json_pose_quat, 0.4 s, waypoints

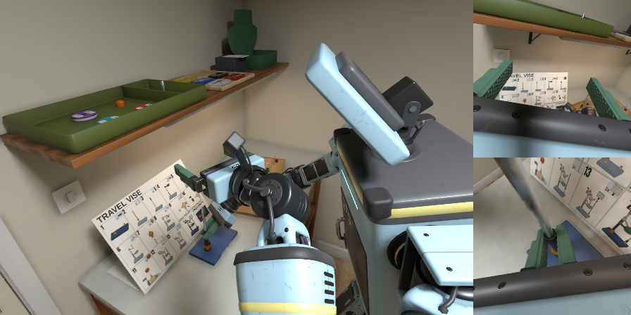R 547 -103 96, 60 50 -63, 64 -77 0, 14. L 450 105 526, 73 -67 -7, -68 -74 1, 110. Base. Camera 310 551 782, 14 -87 -48, -99 -15 -4
{"right": {"position": [0.547, -0.103, 0.096], "rotation": [0.145, -0.848, -0.309, -0.405], "gripper": 0.014}, "left": {"position": [0.450, 0.105, 0.526], "rotation": [0.250, 0.683, -0.263, 0.634], "gripper": 0.110}, "base": [0.000, 0.000, 0.000]}

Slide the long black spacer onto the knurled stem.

{"right": {"position": [0.547, -0.103, 0.094], "gripper": 0.000}}
